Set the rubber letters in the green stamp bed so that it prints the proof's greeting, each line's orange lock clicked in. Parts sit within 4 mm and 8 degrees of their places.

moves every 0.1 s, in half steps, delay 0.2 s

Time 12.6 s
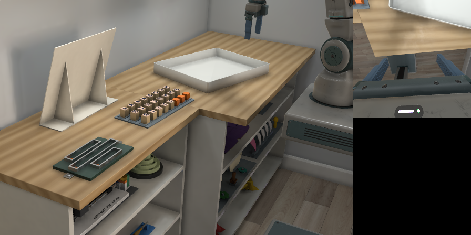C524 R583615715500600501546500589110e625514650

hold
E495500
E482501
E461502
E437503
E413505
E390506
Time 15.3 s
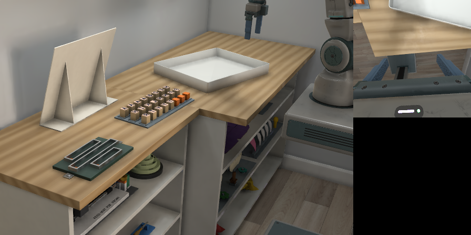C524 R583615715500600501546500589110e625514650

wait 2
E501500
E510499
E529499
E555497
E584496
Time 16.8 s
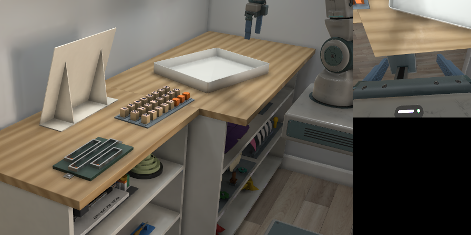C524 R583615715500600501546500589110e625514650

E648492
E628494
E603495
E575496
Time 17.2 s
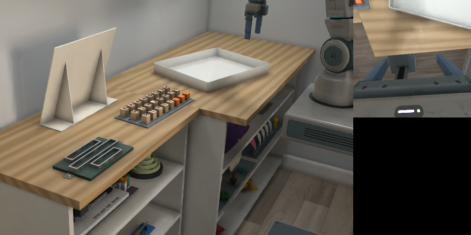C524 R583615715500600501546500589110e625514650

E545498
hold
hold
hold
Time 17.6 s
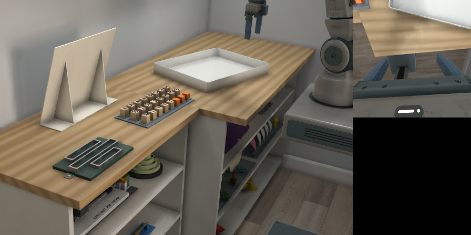C524 R583615715500600501546500589110e625514650

hold
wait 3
B500500503
B500500510
B499500519
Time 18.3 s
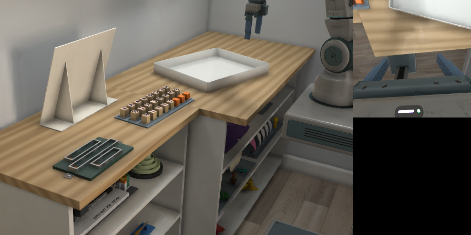C524 R583615715500600501546500589110e625514650

B499500528
R499500499 B499500536
R499500499 B499500543
B499500549
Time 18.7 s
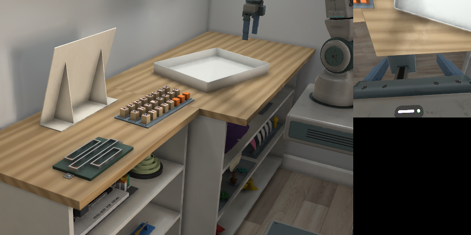C524 R579615711500600501542500591110e624514649

B499500555
B498500561
B498500567
R499500498 B498500573
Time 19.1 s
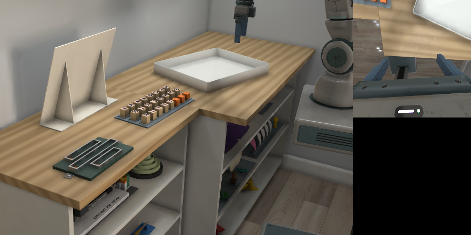C524 R567615699499600501529500596110e621514644

R499500498 B498500577
B498500581
B498500583
B498500586
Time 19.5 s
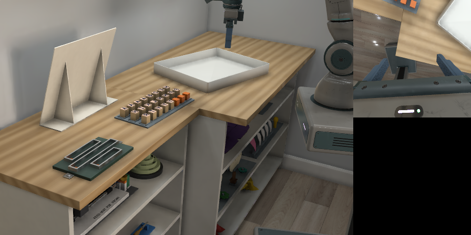C524 R554615679499600500509500600110e618514636

B498500587
B498500588
B497500588
B497500587
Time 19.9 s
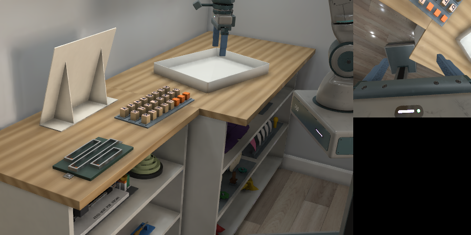C524 R544615652499600500484500599110e616514626

B498500585
B498500582
B498500579
B498500576
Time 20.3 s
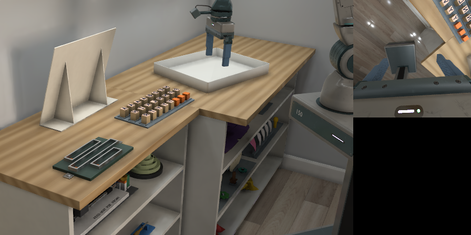C524 R541615622499600500460499592110e617514615

B498500571
B498500565
B498500559
B498500553
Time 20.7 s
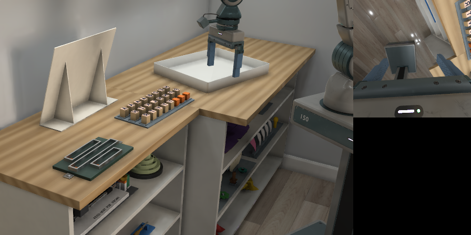C524 R544615596499600500441499581110e620514606

B499500546
R499500502 B499500538
B499500530
B499500523
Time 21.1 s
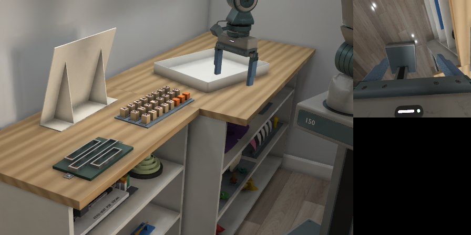C524 R550615579499600500429499570110e624514601

B500500515
R499500502 B500500507
B505500501
B517500499
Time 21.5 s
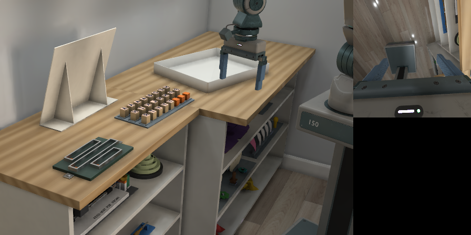C524 R553615571499600500424499565110e626514598

B532500499
B545500498
B554500498
B560500498
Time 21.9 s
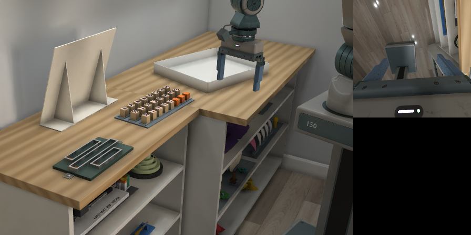C524 R551615568499600500424499565110e622514593

B563500499
B562500499
B556500499
B547500499
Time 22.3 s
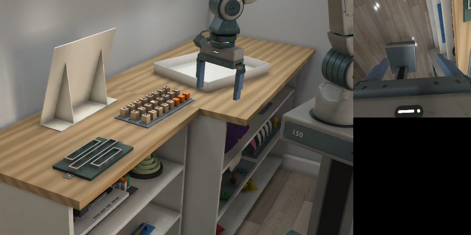C524 R533615548499600500424500565110e606514575

B536500500
B522500500
B509500499
B502500495
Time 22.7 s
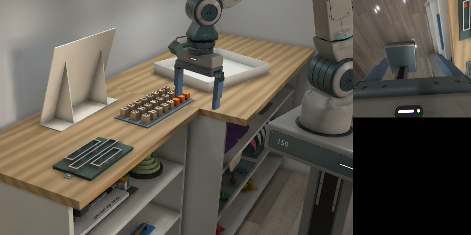C524 R520615532499600500424500565110e592514559

B503500487
B507500477
B512499468
R497500501 B515499460
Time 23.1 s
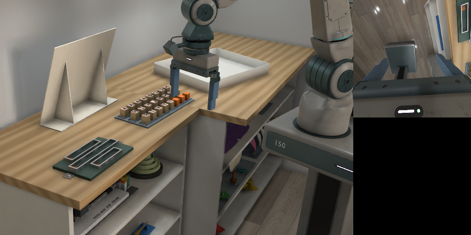C524 R518615532499600500425499566110e590514558

B517499453
B519499446
B521499439
R499500502 B524498432
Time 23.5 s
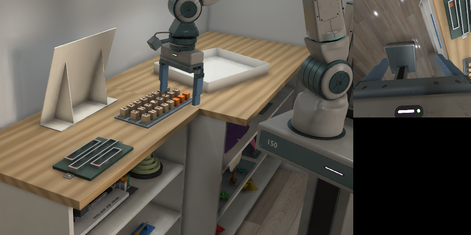C524 R508615540499600500433499574110e584514558

B526498427
B527498423
B528498421
B529497417
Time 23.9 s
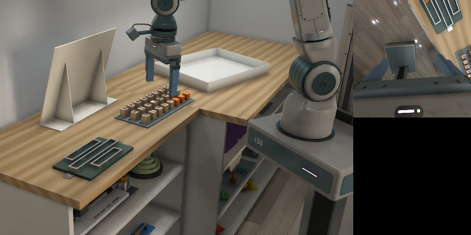C524 R497615555499600500446499584110e573514560

B530497415
B531497415
B531497417
B530497417
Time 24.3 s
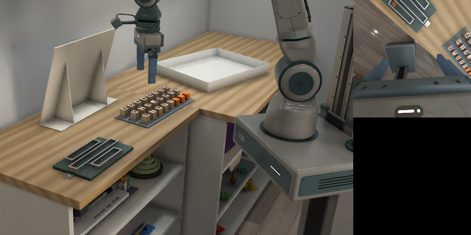C524 R485615581499600500470499596110e560514565

B529497419
B528497422
B527498426
B525498430
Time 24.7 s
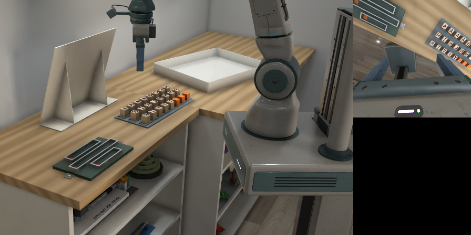C524 R480615607499600500495500600110e549514573

B523498434
B521498439
B519498447
B517499454
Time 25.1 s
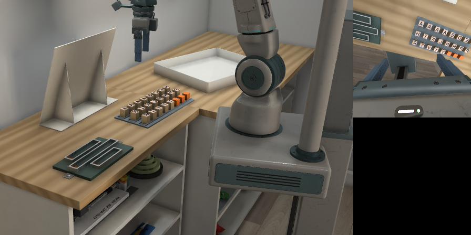C524 R481615630500600501516500599110e541514582

B514499461
R499500498 B511499469
B507499477
B504499486
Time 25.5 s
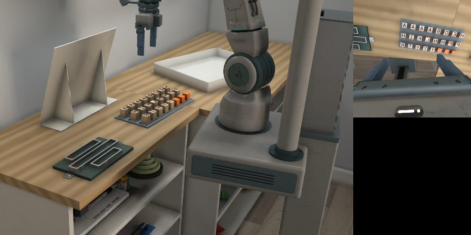C524 R483615644500600501528500596110e537514589

R500500497
hold
hold
hold
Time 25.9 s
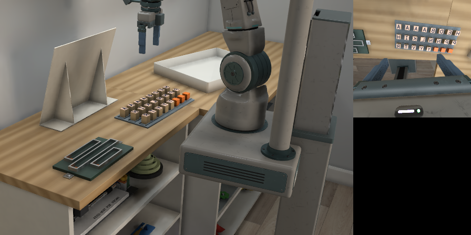C524 R485615649500600501534500594110e536514591

R498500501499498498460 B500500500
R492502499498486494460
R483506498497472487460
R476508499495456481460
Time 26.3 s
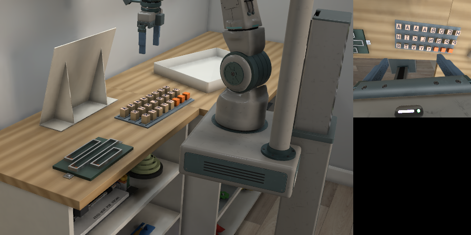C524 R485615649500600500533500594110e536514591

R472506497495446478464
R469502497495440475500
R471498496497440471500
R471492496496440470500
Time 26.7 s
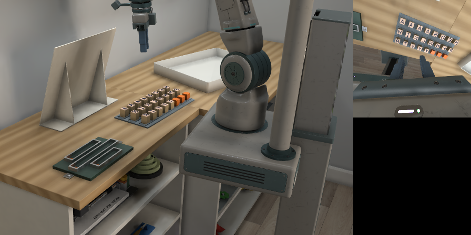C524 R480616649512599499505500600034e529517595

R473488496497440469500
R475482495497442469500
R475478495497442466500
R472472495498444463500
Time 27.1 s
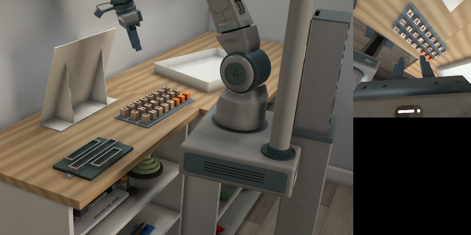C524 R474615648532594506462507592034e519521598

R472466495498446463500
R471462493498446463500
R471458493498446460500
R467456491497448459500
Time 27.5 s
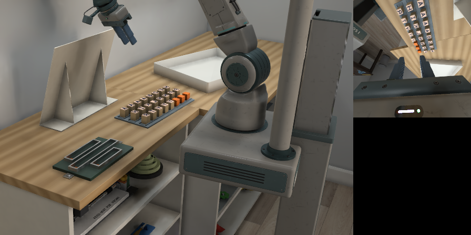C524 R468609647550584522432523570034e511525597

R460454492494448458500
R454454492491448458500
R447456492487450459500
R435462494481450461500
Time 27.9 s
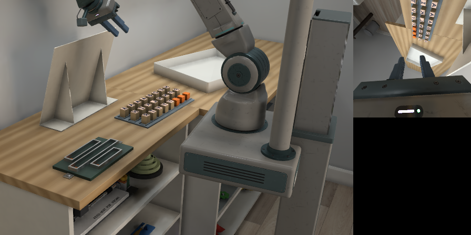C524 R461600645560568541421546540034e504529595

R428470495475450466500
R427480496471454475500
R433488498472462482500
R449496501477472488500
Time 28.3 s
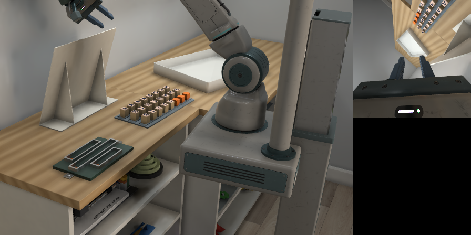C524 R448592643560558555429570503034e496534593

R464502501484480493500
R480502501492488496500
R493500501497496500500
hold
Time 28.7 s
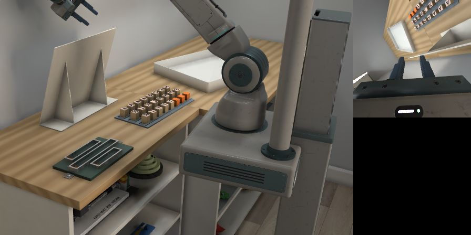C524 R437590643554562558439575476034e491539594

hold
hold
R531500506512508505500
R564504512525520511500
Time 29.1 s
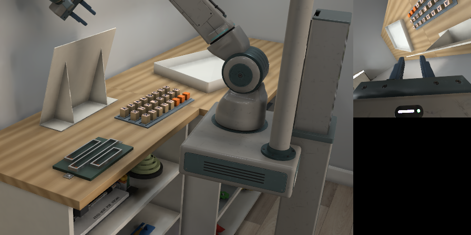C524 R436590643553562558439575474034e491540594

R598518512531532521500
R611544509528540531500
R604574500512544539500
R582598489494546546500
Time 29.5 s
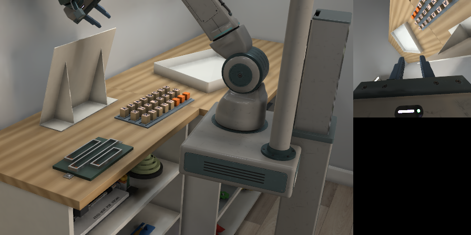C524 R451593645556558559429570497034e498533593

R556616480483544551500
R539622475474540553500
R529624473471536553500
R525626477470536551500
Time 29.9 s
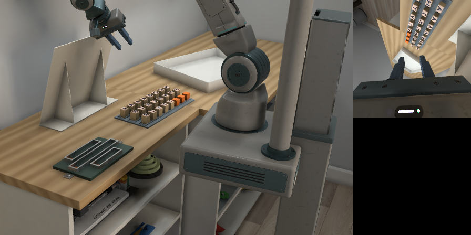C524 R466615643548578539413544521034e509525595

R521630478471536553500
R520628481474534553500
R518618485480530545500
R516604492485524536500
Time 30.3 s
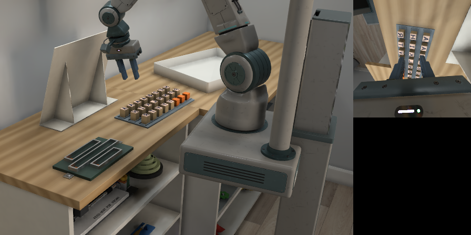C524 R471642638521597511409516538034e515524602

R509580495492514522500
R506554498496506511500
R502526499498502504500
R502508499
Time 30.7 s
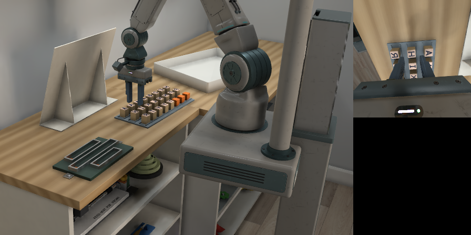C524 R474662636501600501414500551034e516529612

hold
hold
R499514498
R499528496500498500500
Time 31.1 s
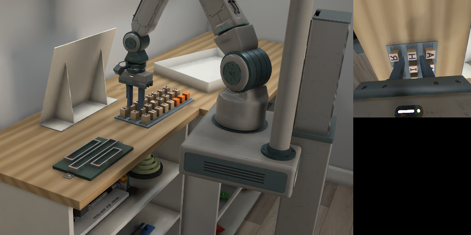C524 R475664636500600500414500551034e515530614

R499536496
R499532498
R500524500
R500514500500500500479
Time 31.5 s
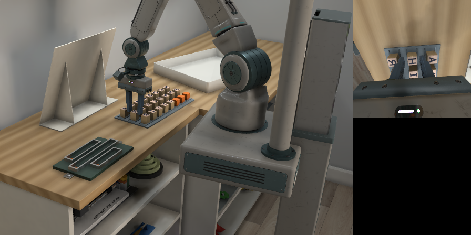C524 R474670635500600500414500550034e512533616

hold
hold
hold
R500496500
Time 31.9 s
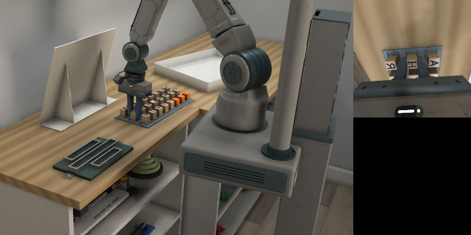C524 R474672635500600500414500550021e510535617

R500472500
R499444496500500500490
R487424472
R471424443500498500500
R456446412500496500500
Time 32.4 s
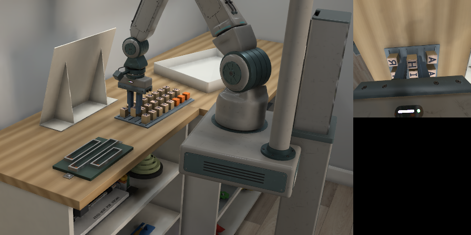C524 R474666635500600500414500551021e513532615

R449474394500496500500
R444492385499496498500
R442500384499496498500
R443502384500496500500
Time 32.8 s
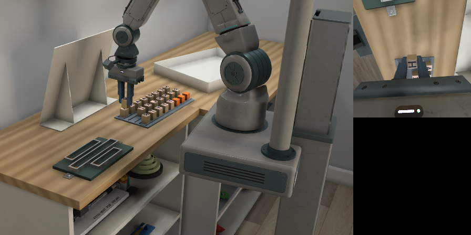C524 R466655619499600501413499549021e515525603

R444504388500494500500
R450510399
R459520417
R472528445500498500500
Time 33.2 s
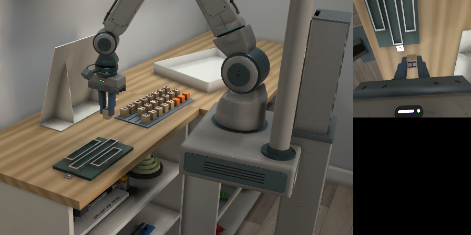C524 R454655594500600500411500546021e506526592

R484530472
R494520489
hold
hold
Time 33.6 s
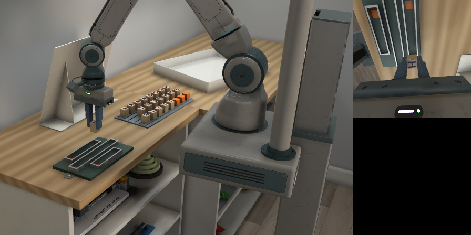C524 R448660581501600501410500545021e498530586

hold
R497500497500502503500
R495502497
R497510497
